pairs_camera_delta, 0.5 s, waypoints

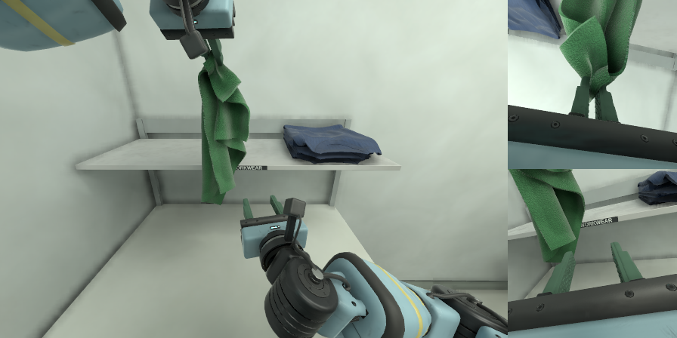R 14 78 415, -21 -41 89, 98 -9 19, 53. L -80 -223 367, 8 9 99, -100 -3 8, 10. Base. Head 0 23. Camera 1447, 0 -92 -39

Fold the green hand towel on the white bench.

R: position x=-63 y=-6 z=-2 rotation rx=+0.7 ry=+6.2 rz=+3.1 grip=+2 | L: position x=+0 y=+0 z=+0 rotation rx=+0.1 ry=+0.2 rz=+0.1 grip=-4
